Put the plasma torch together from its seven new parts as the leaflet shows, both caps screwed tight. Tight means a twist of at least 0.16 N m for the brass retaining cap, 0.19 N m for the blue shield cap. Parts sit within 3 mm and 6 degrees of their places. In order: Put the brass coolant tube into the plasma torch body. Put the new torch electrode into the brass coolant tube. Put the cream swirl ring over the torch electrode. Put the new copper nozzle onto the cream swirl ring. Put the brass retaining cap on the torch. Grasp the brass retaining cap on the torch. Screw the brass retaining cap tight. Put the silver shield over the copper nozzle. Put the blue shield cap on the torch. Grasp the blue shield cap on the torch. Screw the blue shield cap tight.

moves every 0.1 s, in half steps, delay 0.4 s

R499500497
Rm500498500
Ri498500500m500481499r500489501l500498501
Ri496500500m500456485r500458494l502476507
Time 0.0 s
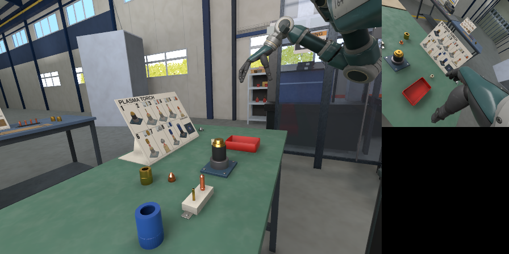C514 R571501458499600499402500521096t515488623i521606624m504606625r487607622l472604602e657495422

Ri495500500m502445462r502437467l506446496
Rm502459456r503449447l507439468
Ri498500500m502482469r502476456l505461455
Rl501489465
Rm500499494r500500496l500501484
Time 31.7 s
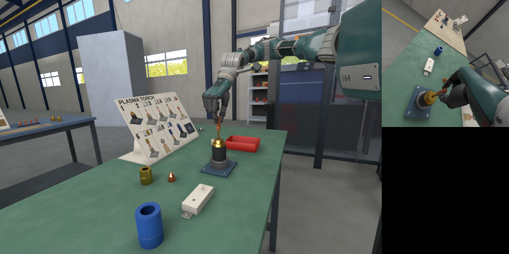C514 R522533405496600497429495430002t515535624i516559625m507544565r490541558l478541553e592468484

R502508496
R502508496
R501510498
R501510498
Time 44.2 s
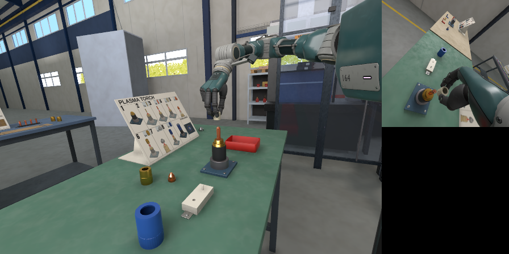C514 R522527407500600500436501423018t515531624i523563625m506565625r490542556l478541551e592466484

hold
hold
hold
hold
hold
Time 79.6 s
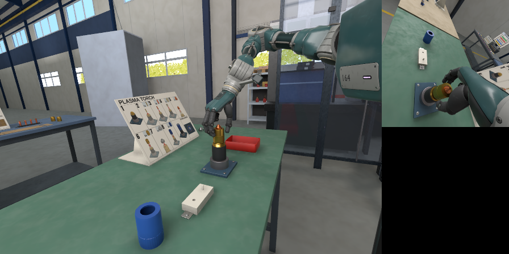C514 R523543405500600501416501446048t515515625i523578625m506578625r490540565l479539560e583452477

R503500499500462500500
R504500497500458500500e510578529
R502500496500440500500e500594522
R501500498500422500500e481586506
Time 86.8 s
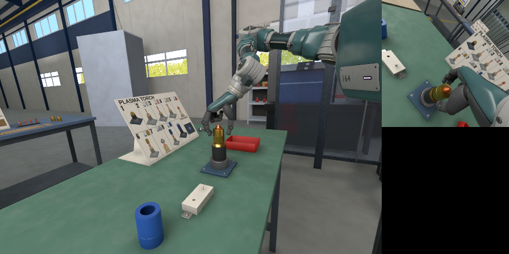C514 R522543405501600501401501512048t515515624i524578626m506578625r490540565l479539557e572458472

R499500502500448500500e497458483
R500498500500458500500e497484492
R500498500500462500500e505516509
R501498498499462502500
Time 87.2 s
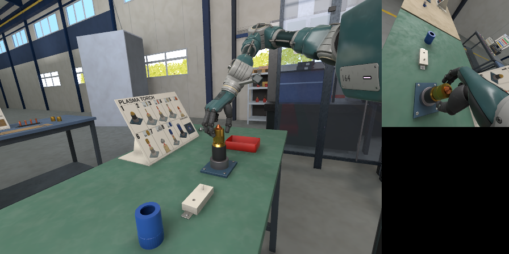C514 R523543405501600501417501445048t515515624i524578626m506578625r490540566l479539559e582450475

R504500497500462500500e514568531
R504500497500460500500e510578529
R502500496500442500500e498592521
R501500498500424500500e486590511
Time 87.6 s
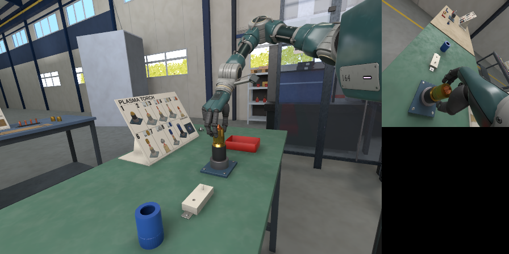C514 R522543406500600501435501424048t515515624i524578626m506578625r490540566l479539560e582448475

R500500500500410500500
R501498498500400500500
R500498496500394500500e427520458
R500500496500392500500e418506444
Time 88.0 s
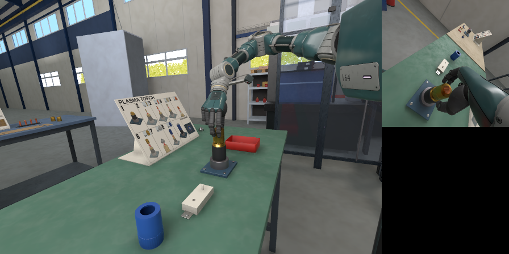C514 R523543406500600501471501404048t515515624i524578626m506578625r490540566l479539560e582469480

R499500497500392500500
R501500498503392499500e425500434
R501500498504392500500e432492434
R499500497504392502500e439480433
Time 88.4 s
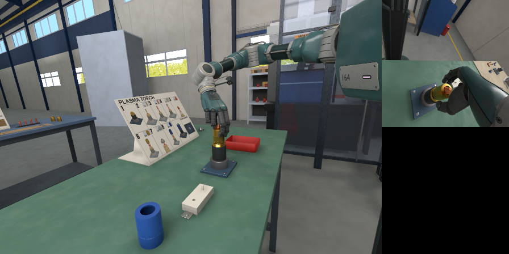C514 R522543406500600500534500406048t515515624i524578626m506578625r490540566l479539560e572474475

R498500499504402502500
R498500499504422502500
R499500497502444501500t500506500i500494500m500495500e479490470
R501500498502464501500t500511500i500489500m500489500
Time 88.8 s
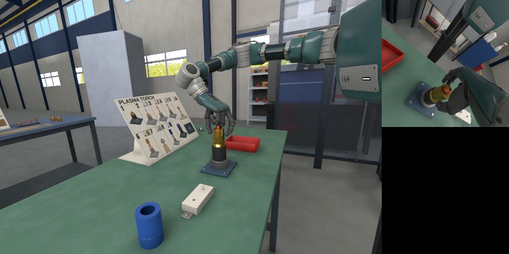C514 R522543406500600499591499459048t515515624i524578626m506578625r490540566l479539560e557474462

R500498500504482502500t501510499i499495499m500496499r500500499l500500499
Rt500501500i500498500m500499500r499500500l501500500
Rt501509498i499493499m500495498l500500499
R501498498500500500500t502524493i499485497m500486496r500500498l500500498
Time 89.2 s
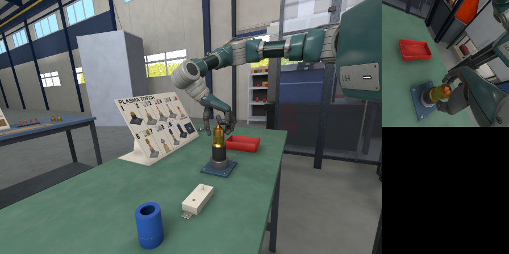C514 R522543406500600499599500517046t515516624i524577626m506577625r490540566l479539560e550472453

Rt504538486i498479494m500480493r500500497
Rt504538485i498479493m500480492l501501497
R501498498502504501500r500500497
R501498498500512500500t504534487i497481494m499482493r500500497l501501498
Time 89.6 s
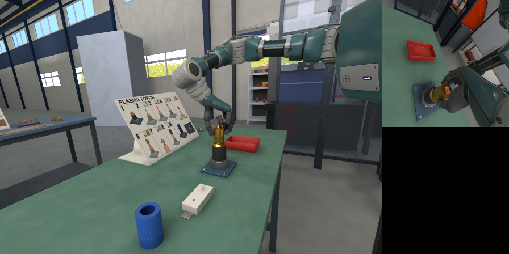C514 R522543406500600500597500525033t515523624i524570626m506572625r490540566l479539559e549471452

R503498499500526500500t504530489i496483495m499484494l500500498
R503500499500542500500t504526492i497486496m499486496r500500497l500500498
R503500499500564500500t504522494i497488497m499488497l500500498e523508531
R503498499500588500500t504520495i498489497m499489497r500501497l500501498
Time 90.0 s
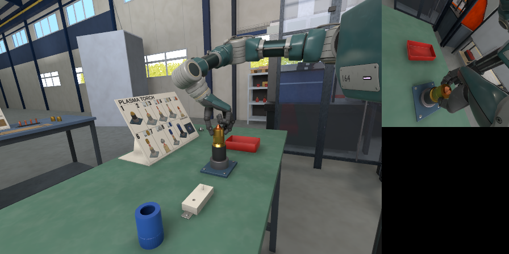C514 R522543406500600500597500523031t514524624i525569625m507571625r490540562l479540556e549471452

R503500499500602500500t503518496i498490498l500501498e547504554
R503500499499606502500t503517496m500490497r500501498
R503498499499606502500r500501499l500501499e569502565
R503500499499606502500t503518495i498489497
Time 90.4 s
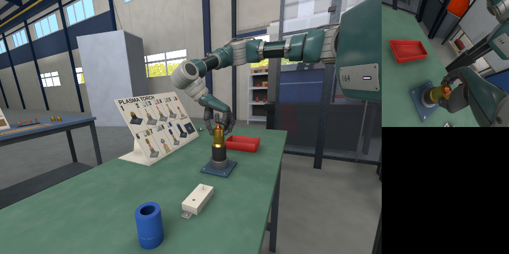C514 R522543406500600500600500493031t514524624i525569625m506571625r490540559l479540554e552472456

R503500499500608500500t503519495m500489496r500501499e576490555
R503500499500608500500i498488497r500501499
R503500499499602502500t504522494i498487497m500487496r500501499e574478540
R503500499501592503500t504523493i498486496
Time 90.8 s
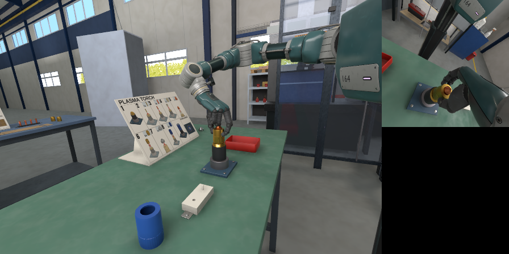C514 R522543406500600500559500419032t514523624i524570626m506571625r490542557l478542551e568473472

R503500499501584503500t504524493m500486496
R503500499501572503500t503523493e527456504
R503500499500560500500
R504500497500554500500e508476497
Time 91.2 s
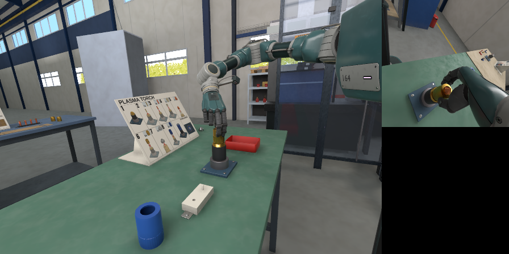C514 R522543406500600500487500401032t515524624i524570626m506571625r490543556l478542551e582468480

R504500497502552501500e513512509
R504500497502558501500t502522494m500487496e514546516
R504500497502566501500e508564515
R501498498501568503500e498560508
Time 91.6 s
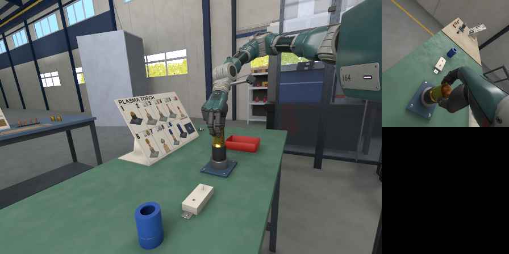C514 R522543406500600500444500417031t516524624i524570626m506571626r490543556l478542551e585461480

R501498498501566503500t502520495i498487497
R501498498500558500500m500488496
R501498498500550500500t501520495
R501498498502544501500t501520495i498488497
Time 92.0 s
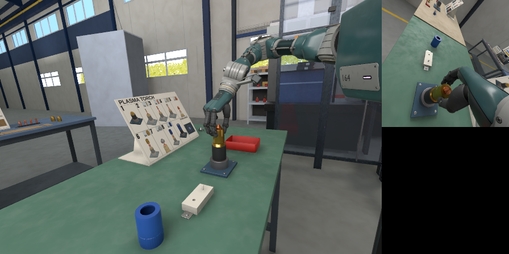C514 R523543405501600500415500448032t515524624i524570626m506571626r490543556l478542551e587468483

R501498498502542501500t501519495i498489497m499489496
R502498496500540500500m499490496
R502498496500540500500t501518495e462500477
R501498498500540500500t501519495
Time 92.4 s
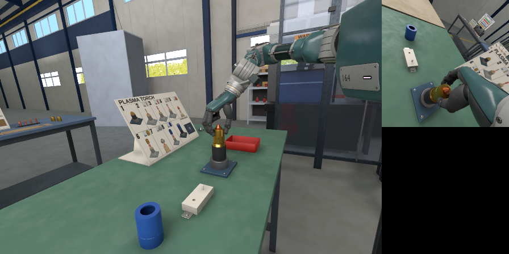C514 R522543405500600500401500489032t516523624i524569626m507571626r490543556l478542551e582474481

R501498498502540501500
R503498499502540501500t502523494i498488497m500489496
R503498499500540500500m500488496e465500472
R503498499500534500500e468488473
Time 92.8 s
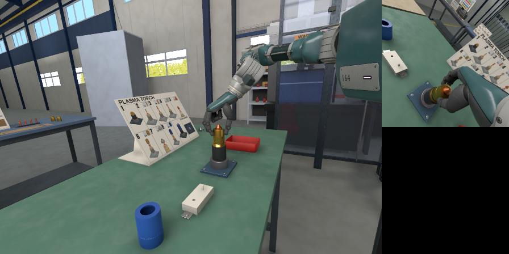C514 R522543405500600500402500519032t515523624i524569626m506570625r490543556l478542551e574476476

R503498499501524498500t505523494
R503498499501518498500
R503498499500516500500t507521494i498489497m499488496
R503498499500514500500
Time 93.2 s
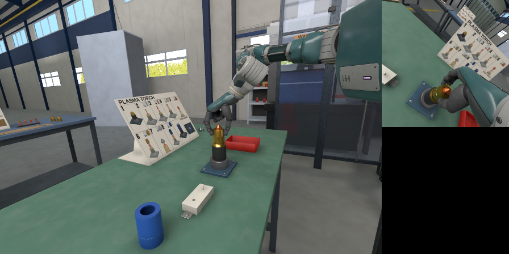C514 R522543405499600500413500550032t513523624i524569626m506571625r490543556l478542551e565476470

R503498499500514500500t507520495i498490497m499489496
R503498499502514501500
R503498499500514500500t508520495
R503498499501514498500t508521494
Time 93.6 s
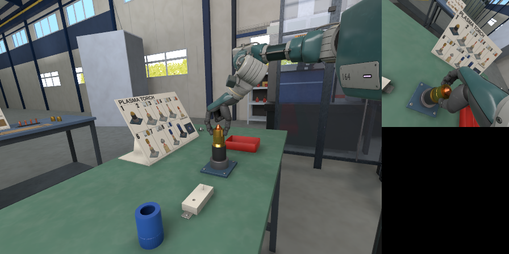C514 R522543405500600500420500560032t512523624i524568626m506571625r490543556l478542551e562476468

R503498499501514498500
R501498498500496500500
Rt509522494m500489496
R503498499
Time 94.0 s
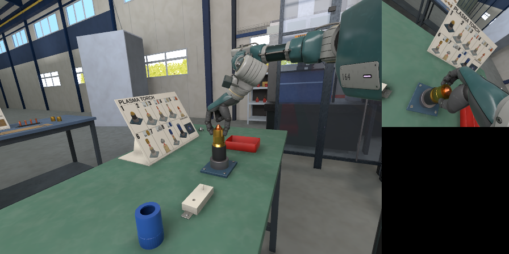C514 R522543405499600500426500567032t512523624i524568625m506571625r490543556l478542551e561477466

hold
hold
Rt505513497i499493498m500493498
Rt501502500i500499500m500499500
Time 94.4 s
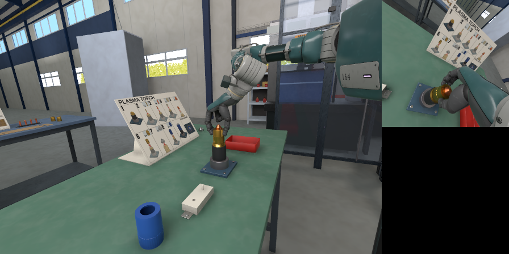C514 R522543405500600500426500567032t514523624i524568625m506570625r490543556l478542551e561477466

Rt500499500i500501500m500501500
Rt500499500i500502500m500502500
Rt500499500i500502500m500502500
Rt501498500i500503500m500502500
R502500496t501493500i499508500m500507500r500499502l500499502
Rt501491500i499511500m500509500r500499504
Rt501493500r500497505l501498505
Rr500499506l500499504
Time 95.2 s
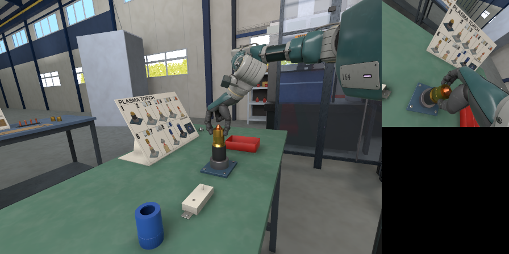C514 R522543405500600500426500568037t513520624i525571625m506573625r490543556l478542551e561477466

Rl500500503
Rr500501503l500500502
R502492496r500500502
R502478496r500500502l501500501
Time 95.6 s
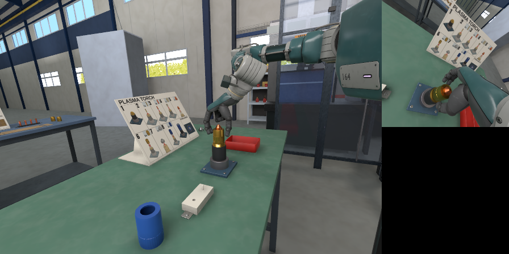C514 R522543405500600500426500568055t515512624i524582626m507582625r490540561l478540556e560477466

R503464499l501500501
R503452499r500500501
R502450496l500499501e505468503
R502460496
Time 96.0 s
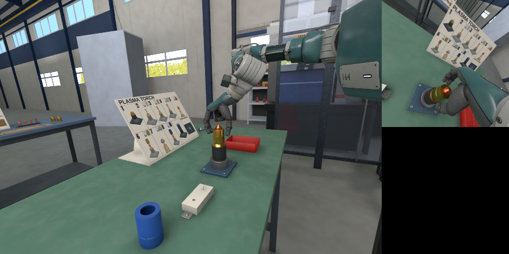C514 R522542405500600500426500568056t515511624i524582625m507582625r490541564l478540558e560477466

R502476496l500499501
R501490498
R501496498
hold
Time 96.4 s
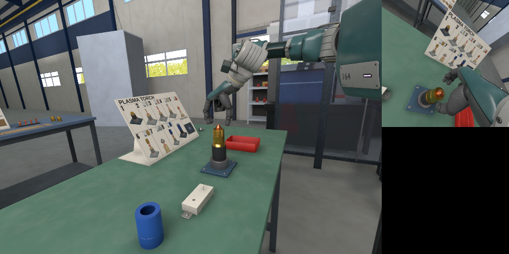C514 R522533405500600500426500568056t515511624i524582625m507582625r490541566l479539559e561472466

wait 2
Rt500496501i498506501m499491497
Rt500488501i495514501m498477485
Rt500481499i494519499m499467467
Rt501482498i494516497m501472455
Ri496509497m501485470
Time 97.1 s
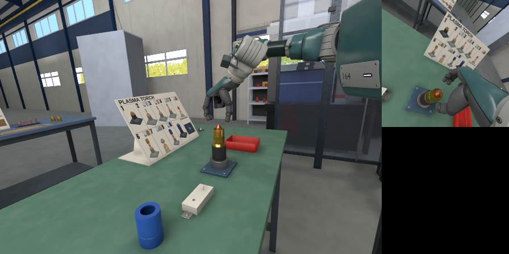C514 R522531405500600500426500568056t515511624i524582626m507582625r490540566l479539559e562470466

Rt500494499
Rm500499494
hold
hold
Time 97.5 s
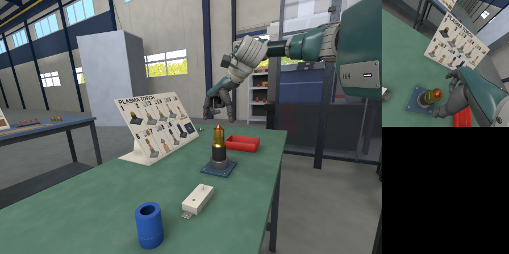C514 R522531405500600500426500568068t515491624i517603625m506545585r490540566l479539559e562470466

hold
hold
hold
hold
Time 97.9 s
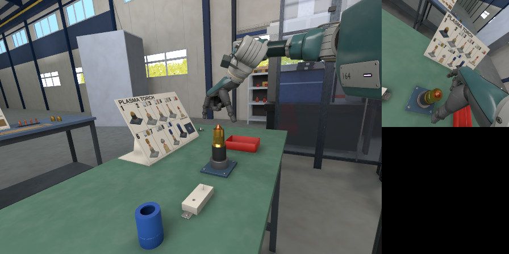C514 R522531405500600500426500568072t515487623i516605623m506543576r490540566l479539559e562470466

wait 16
R500498518499500502500t500503501i499497501
R499496542498502504500t500509502i499487502
R497500570498502504500t500513501i500482496
R495504587496502503500t500512500i500485494
R496510600496502503500t500509497i500489487e601508558
R495512606t500509492i500494490e607508555
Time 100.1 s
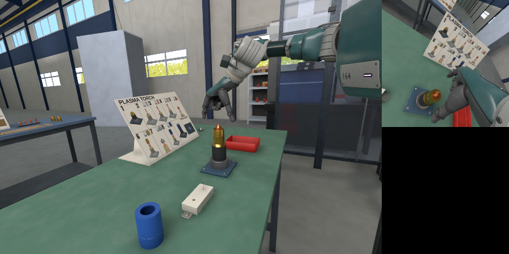C514 R522530408499600499427500568069t515489623i515603624m506543575r490540566l479539559e563470468

R492512607498500504500t500512484i500496493e602514541
R491514609498502504500t501510487e599516535
R493516610498502504500t500508500i501492496m500500498r500500499l500500499e589516523
R494518608498502504500t500497502i501499497m500501500r500500501l501500500e581510517
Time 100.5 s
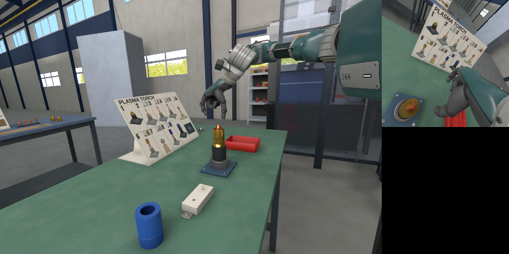C514 R520532428497600497427500569043t515504623i515582615m506543575r490540566l479539559e580472480

R494518608t499500499i500499500r499500500
R494518608498500504500t500500492i500502499m500500501r500500501l500500501
R494520608498502504500t500502494
R494522608498502504500
